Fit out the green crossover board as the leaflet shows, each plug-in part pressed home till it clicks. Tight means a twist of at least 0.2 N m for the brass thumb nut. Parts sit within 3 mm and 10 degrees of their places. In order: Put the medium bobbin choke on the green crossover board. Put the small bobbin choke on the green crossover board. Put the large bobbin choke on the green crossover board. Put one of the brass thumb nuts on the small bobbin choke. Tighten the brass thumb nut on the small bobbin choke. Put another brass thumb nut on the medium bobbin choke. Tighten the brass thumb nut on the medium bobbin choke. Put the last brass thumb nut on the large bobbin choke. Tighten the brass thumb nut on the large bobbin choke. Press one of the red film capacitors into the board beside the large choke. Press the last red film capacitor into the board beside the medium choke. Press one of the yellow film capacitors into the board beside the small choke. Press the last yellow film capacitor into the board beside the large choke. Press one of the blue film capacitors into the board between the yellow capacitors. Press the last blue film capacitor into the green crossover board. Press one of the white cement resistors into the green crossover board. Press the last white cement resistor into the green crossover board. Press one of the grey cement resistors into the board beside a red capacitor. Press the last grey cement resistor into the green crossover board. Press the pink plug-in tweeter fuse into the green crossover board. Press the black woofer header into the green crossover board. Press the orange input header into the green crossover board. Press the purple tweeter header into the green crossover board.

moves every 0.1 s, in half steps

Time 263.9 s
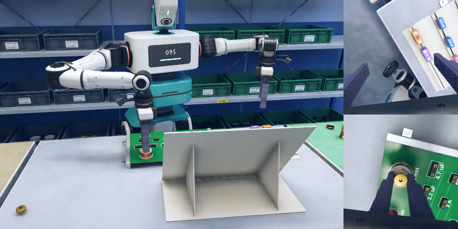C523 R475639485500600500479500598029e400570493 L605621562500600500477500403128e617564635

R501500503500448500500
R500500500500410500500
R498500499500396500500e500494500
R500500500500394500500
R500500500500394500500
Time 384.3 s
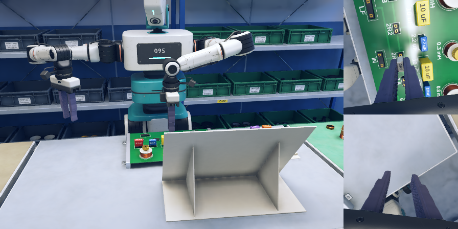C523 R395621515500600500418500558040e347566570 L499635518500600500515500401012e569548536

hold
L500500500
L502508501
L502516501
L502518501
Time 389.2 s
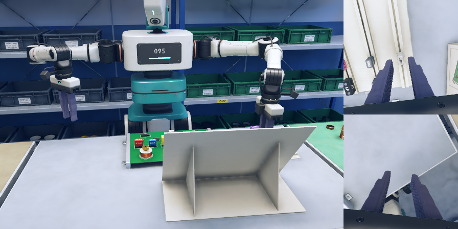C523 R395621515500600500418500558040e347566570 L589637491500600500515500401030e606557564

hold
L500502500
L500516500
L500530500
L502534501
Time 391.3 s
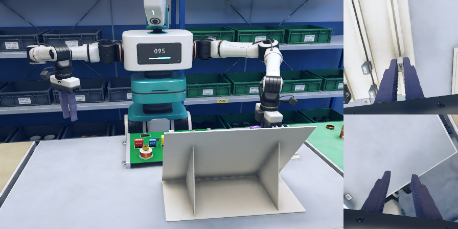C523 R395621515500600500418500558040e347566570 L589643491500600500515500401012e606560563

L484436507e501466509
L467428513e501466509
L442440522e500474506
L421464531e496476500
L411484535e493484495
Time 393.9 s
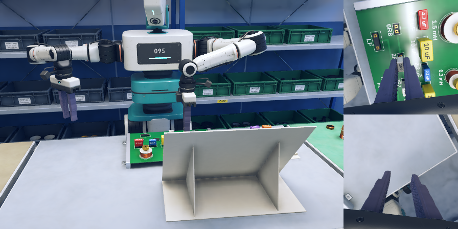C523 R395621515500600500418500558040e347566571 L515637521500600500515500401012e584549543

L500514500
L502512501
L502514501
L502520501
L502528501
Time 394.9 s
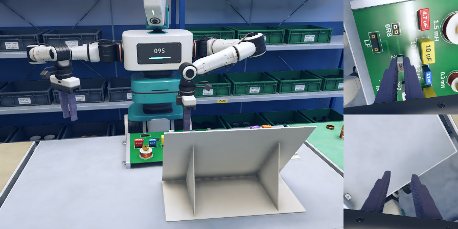C523 R395621515500600500418500558040e347566571 L515640521500600500515500401012e584551543

L500508500
L500498500
L500496500
hold
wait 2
L500498500500500500515
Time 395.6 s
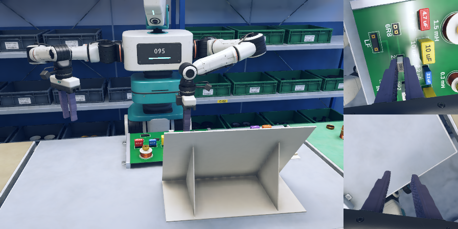C523 R395621515500600500418500558040e347566570 L515640521500600500515500401012e584551543

L500500500
hold
hold
hold
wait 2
L500482500500500500503e499484504
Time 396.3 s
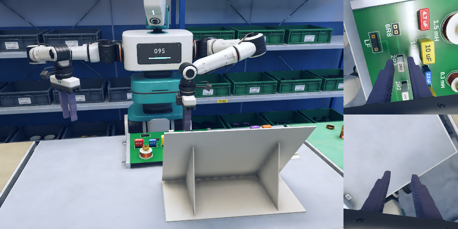C523 R395621515500600500418500558040e347566570 L515640520500600500515500401027e584551543

L505462498
L526456493
L550460488
L573476484
L588494479
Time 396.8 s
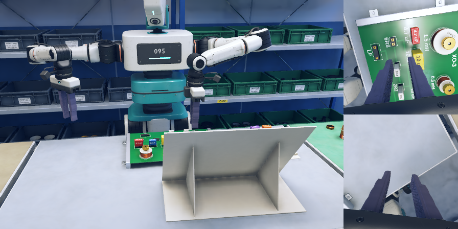C523 R395621515500600500418500558040e347566570 L525630518500600500515500401030e592547550

L595502478
L596502476e545508548
L596500476e538506545
L595500478e534510544
L595500478e529514540
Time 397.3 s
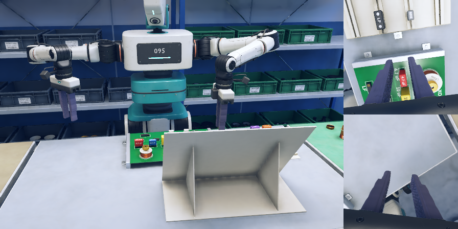C523 R395621515500600500418500558040e346566571 L552630511499600500515500401030e605550564

L593504477e525512536
L581520481
L564534485
L538540491
L515536495
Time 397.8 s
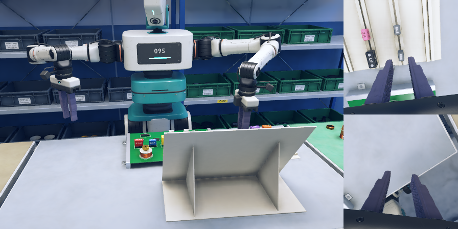C523 R395621515500600500418500558040e347566571 L571636507499600500515500401030e609555570

L503520499
hold
hold
L500500500
L500504500
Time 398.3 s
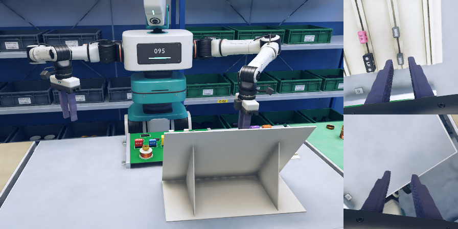C523 R395621515500600500418500558040e347566571 L572639506500600500515500401030e609556570

L500516500
L501530503
L502534501
L500528500
L500516500
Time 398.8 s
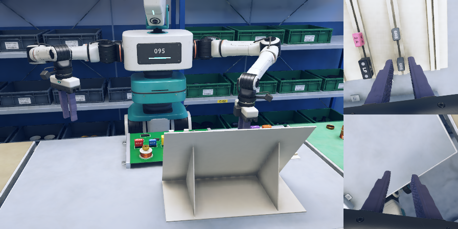C523 R395621515500600500418500558040e347566570 L572646507500600500515500401030e609559569

hold
L500500500
L500500500500500500470
hold
hold
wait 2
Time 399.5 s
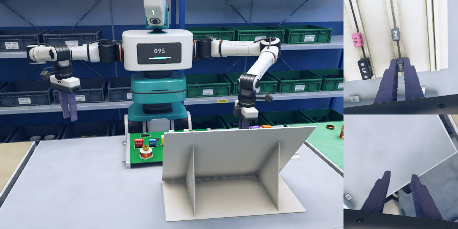C523 R395621515500600500418500558040e347566570 L572646507500600500515500401012e609559569

hold
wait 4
L500480500
L496456500
L482432502e496470500
L464422503
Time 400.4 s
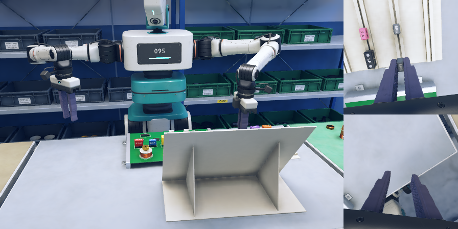C523 R395621515500600500418500558040e347566570 L570637507500600500515500401012e609555570

L438436503
L413460506
L401482506
L397494504e457480446
L396500506e450480446
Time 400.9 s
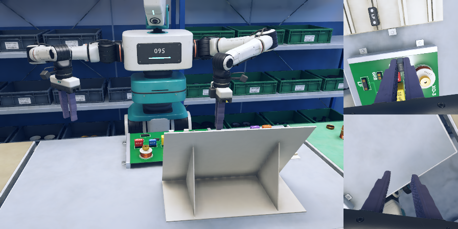C523 R395621515500600500418500558040e347566570 L547627508501600500515500401012e600549559

L396500508
L396500506
L396500506
L396500506
L396500506
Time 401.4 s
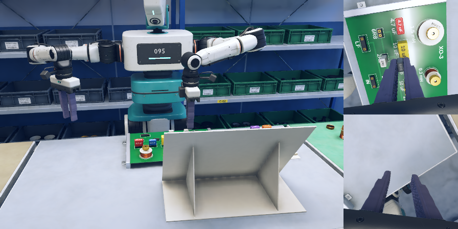C523 R395621515500600500418500558040e347566570 L515627510500600500515500401012e583546544

L396500506e418490457
L396500506
L396500506
L396500506
L397500504
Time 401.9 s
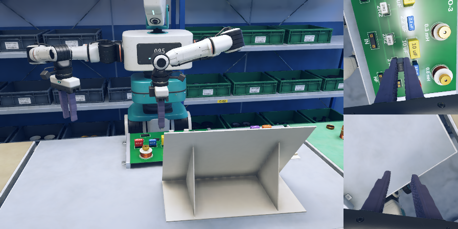C523 R395621515500600500418500558040e347566570 L486627512501600501515500401012e559545534

L399504505
L410520505
L427536505
L456542502
L485540500
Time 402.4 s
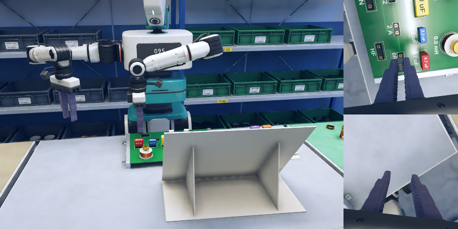C523 R395621515500600500418500558040e347566570 L467635514500600500515500401012e538550530

L498524499
hold
hold
L503508499
L503516499
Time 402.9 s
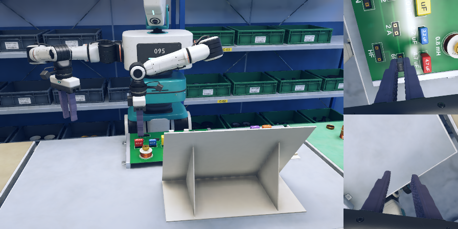C523 R395621515500600500418500558040e347566570 L467638513500600500515500401012e538552530

L502516501
L500512500
L500512500
L501514498
L503520499
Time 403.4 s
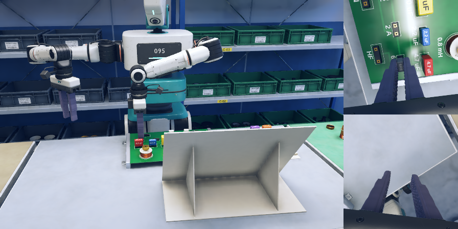C523 R395621515500600500418500558040e347566571 L467641514500600500515500401012e538554530

L503526499
hold
L503518499
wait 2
L503508499
L503498499
L500496500
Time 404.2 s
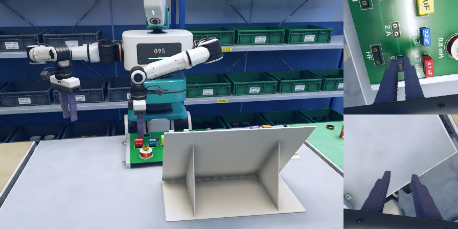C523 R395621515500600500418500558040e346566571 L467642514500600500515500401012e538554530

hold
hold
hold
L501498498498500499515
L501500498
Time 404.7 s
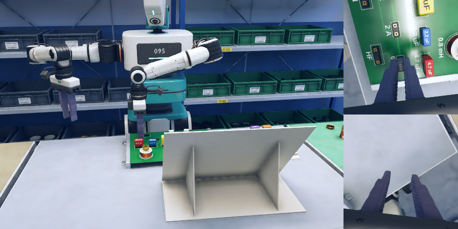C523 R395621515500600500418500558040e347566570 L467642514500600500515500401012e537554530

hold
hold
hold
hold
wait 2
L502480501500500500503
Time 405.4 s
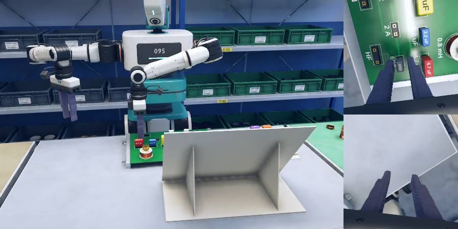C523 R395621515500600500418500558040e347566570 L467642513500600499515499401027e537554530

L508460501
L530454501e530468506
L555460498e553466508
L579478497
L596494497503500499500
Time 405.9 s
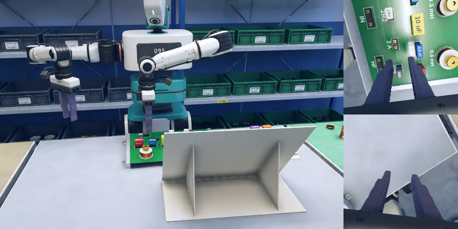C523 R395621515500600500418500558040e347566571 L478632513500600499515499401030e549547532

L603500496
L601500495
L600500497
L602500498
L602500498
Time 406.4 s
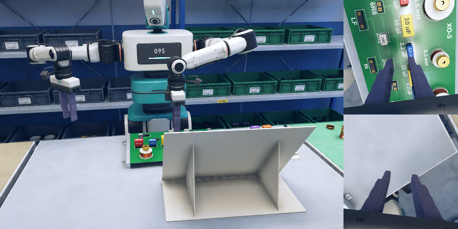C523 R395621515500600500418500558040e346566571 L507632512500600500515500401030e575547539

L600500497e575500545
L600502497e571498550
L600500497
L601500495
L601500495
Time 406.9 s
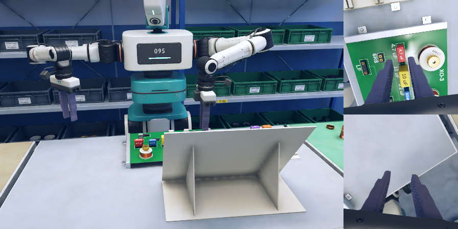C523 R395621515500600500418500558040e346566571 L535632511500600500515500401030e595548553

L600500497
L600500497
L601500495e539506554
L603500496
L600500497
